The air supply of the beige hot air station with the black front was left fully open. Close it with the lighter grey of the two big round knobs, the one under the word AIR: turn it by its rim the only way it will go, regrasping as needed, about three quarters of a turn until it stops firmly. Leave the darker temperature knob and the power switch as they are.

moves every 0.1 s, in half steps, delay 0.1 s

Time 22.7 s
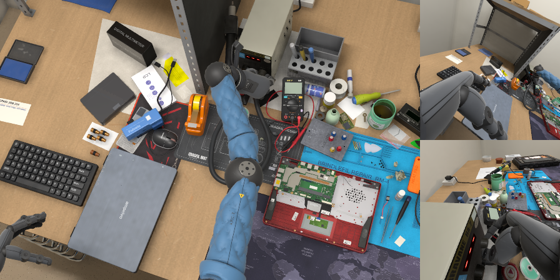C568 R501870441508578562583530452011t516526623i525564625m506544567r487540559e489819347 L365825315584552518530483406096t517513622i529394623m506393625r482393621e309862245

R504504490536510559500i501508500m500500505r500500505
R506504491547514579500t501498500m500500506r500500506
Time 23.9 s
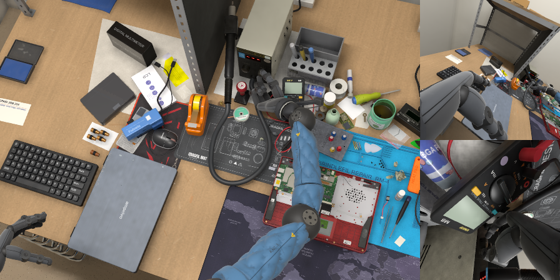C568 R501870441462485591452588494010t517528623i525565624m506544574r487540566e522837322 L365825315584552518530482406096t517513622i529394623m506393625r482393621e309862245

R500498500505498507500t502519495i499483494m500500497r500500497
R500498498502500502500t503519494i499484494m500500497r500500497
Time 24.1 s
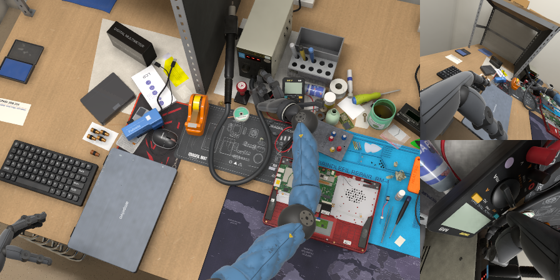C568 R501870441462481591448585496007t516529622i525562623m506544571r487540563e520840323 L365825315584552518530482406096t517513622i529394623m506393625r482393621e309862245

Ri499483494m500500497r500500497
Rt504519494m500500497r500500497
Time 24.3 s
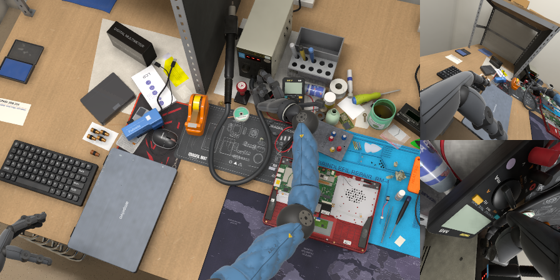C568 R501870441462480591447585496007t515530622i525562623m506544570r487540562e519840323 L365825315584552518530483406096t517513622i529394623m506393625r482393621e309862245

Rm500500497r500500497
hold
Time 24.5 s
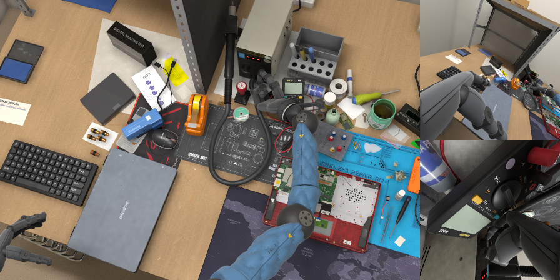C568 R501870441462481591447585496007t515530623i525562623m506544568r487540560e519840323 L365825314584552518530483406096t517513622i529394623m506393625r482393621e309862245

R498496498499500496500m500500497r500501498
R498494498496502489500
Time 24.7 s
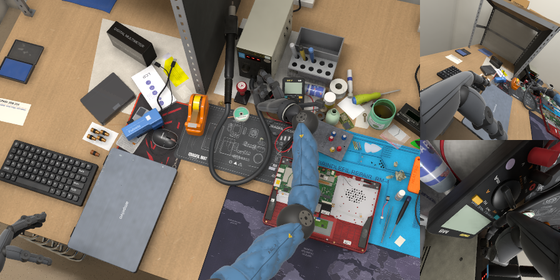C568 R501870441462481591447585496007t515530623i525562623m506544566r487540558e519840323 L365825314584552518530482406096t517513622i529394623m506393625r482393621e309862245

R498494498490502476500
R498492498485502461500t505519494m500501499r500501499
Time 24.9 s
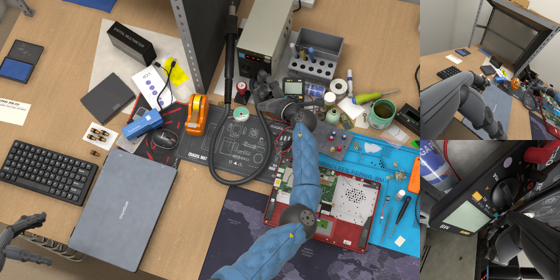C568 R501870441462486591453588494007t515530623i525562623m506544565r487541558e520839323 L365825315584552518530482406096t517513622i529394623m506393625r482393621e309862245

R496490497479502446500
R496490497475502435500
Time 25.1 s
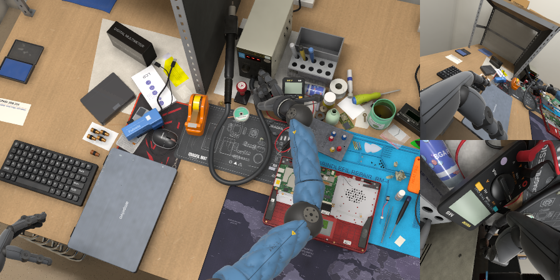C568 R501870441461498592469594489007t515530623i525562623m506544564r487542557e523834323 L365825315584552518530483406096t517513622i529394623m506393625r482393621e309862245

R496490499474500428500
R496490499471498424500
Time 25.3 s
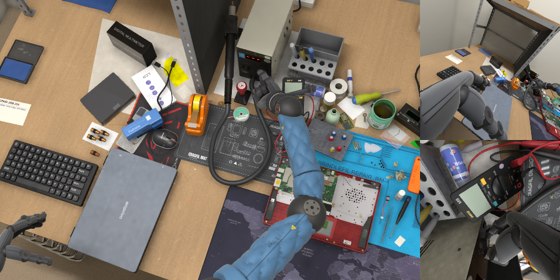C568 R501870441464517592494598480007t516530623i525562623m506545564r487542557e525827325 L365825315584552518530483406096t517513622i529394623m506393625r482393621e309862245

R496490499469494420500
R496490501467490419500
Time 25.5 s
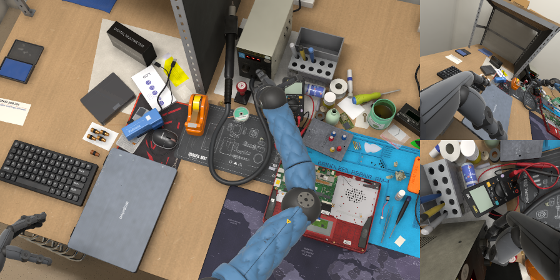C568 R501870441470536588524592470007t516529623i525562623m506545564r487542557e522823329 L365825315584552518530482406096t517513622i529394623m506393625r482393621e309862245

R496490501466490427500
R496490501468492438500
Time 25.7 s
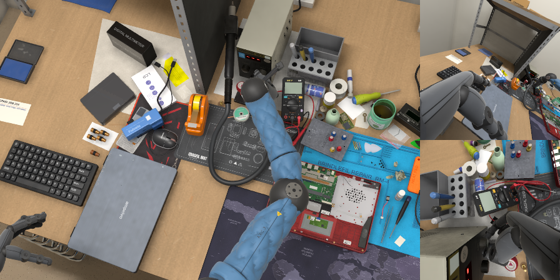C568 R501870441480554582551577462007t516529623i525562623m506545564r487542557e515822335 L365825315584552518530482406096t517513622i529394623m506393625r482393621e309862245

R498490502472492450500
R498490502475492459500
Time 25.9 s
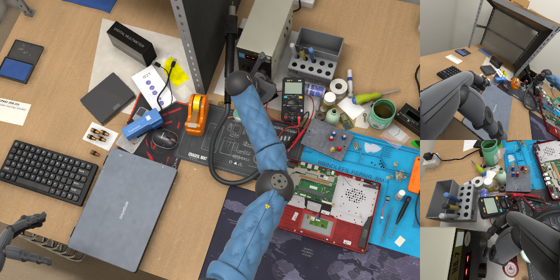C568 R501870441491566575568559456007t516530623i525562624m506545564r487542557e507821340 L365825315584552518530482406096t517513622i529394623m506393625r482393621e309862245

R498492500479494468500
R498494500484496475500
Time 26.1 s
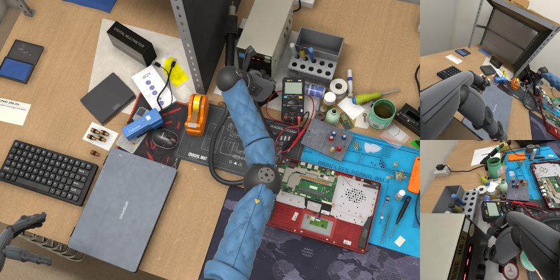C568 R501870441499573569576545454007t517530623i525562624m506545564r487542557e500820344 L365825315584552518530483406096t517513622i529394623m506393625r482393621e309862245

R498496498490498486500
hold
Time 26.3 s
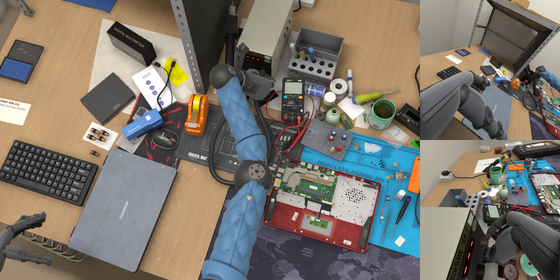C568 R501870441504576565580536453006t517531622i525563624m506545564r487542557e494820346 L365825314584552518530483406096t517513622i529394623m506393625r482393621e309862245

hold
R500496498497498495500t502511497i499489496
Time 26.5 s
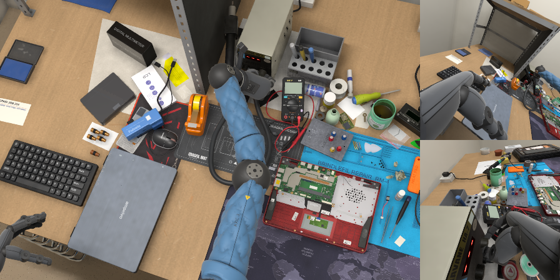C568 R501870441505576565580536452006t517531622i525563624m506545564r487542557e493819346 L365825314584552518530483406096t517513622i529394623m506393625r482393621e309862245

R500496498493498491500t500502500i500498500
R498496498492498490500t500499500i500501500
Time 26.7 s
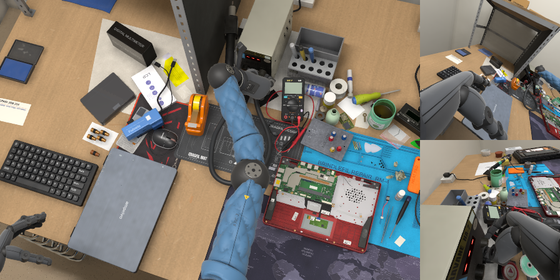C568 R501869441506577564582533453007t517531622i525563624m506545564r487542557e493819347 L365825314584552518530483406096t517513622i529394623m506393625r482393621e309862245

R499498496492498490500t500498500i500501500
R499496494t501498500i500502500
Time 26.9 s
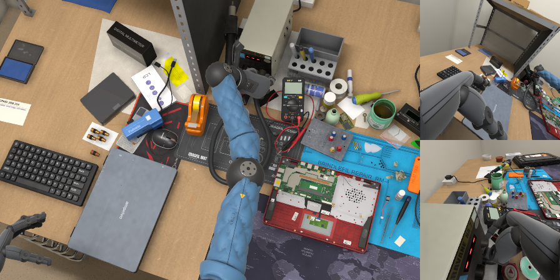C568 R501869441509578562583528452009t516529623i525565625m506545564r487542557e490819347 L365825315584552518530482406096t517513622i529394623m506393625r482393621e309862245

R498492489t500498500i500502500
R497486483t501492500i501508500m500499503r500499503
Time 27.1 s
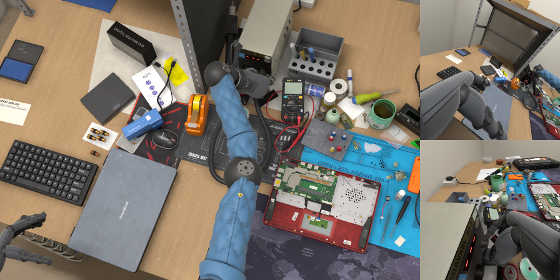C568 R502869441510579561584526452011t517528623i525565625m506545564r487542557e488819348 L365826315584552518530482406096t517513622i529394623m506393625r482393621e309862245

R498480475t500486500i501513500m500499507r500499505
R495470461t500482501i502517501m500498507r500499505
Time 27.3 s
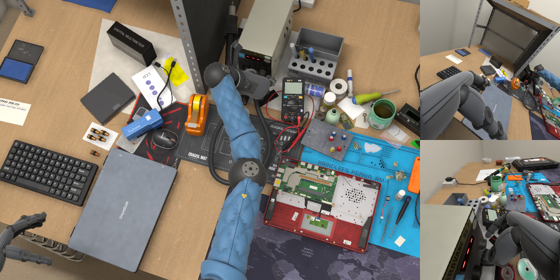C568 R501868439510579561584526452017t517524623i526570625m506544565r487542558e491819347 L365825315584552518530482406096t517513622i529394623m506393625r482393621e309862245

R494464444t499486501i501513501m500500506r500499506
R490466431i501508500m500500505r500499505
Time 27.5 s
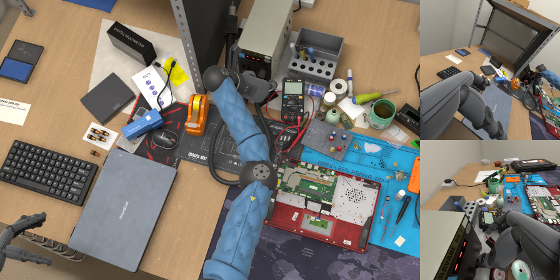C568 R501864435510579561584526452033t517513623i527581625m506543571r487541562e497818345 L365825315584551518530482406096t517513622i529394623m506393625r482393621e309862245

R485470424t500496500
R483478426r500500502
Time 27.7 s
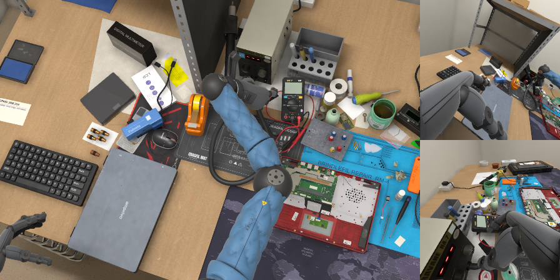C568 R500861427510578561584527452040t516508624i527585625m506543574r487540565e506817342 L365825314584552518530483406096t517513622i529394623m506393625r482393621e309862245

R483484436
R486492453
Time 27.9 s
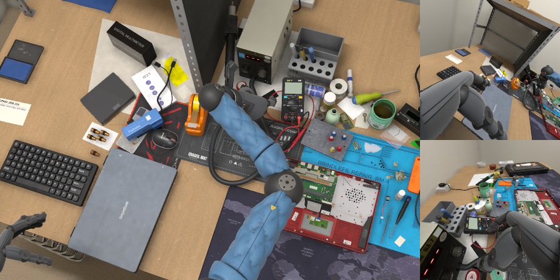C568 R498859419510578561584527452041t517507624i527586625m506543575r487540566e512817338 L365825314584552518530482406096t517513622i529394623m506393625r482393621e309862245

R491496470
R495496485
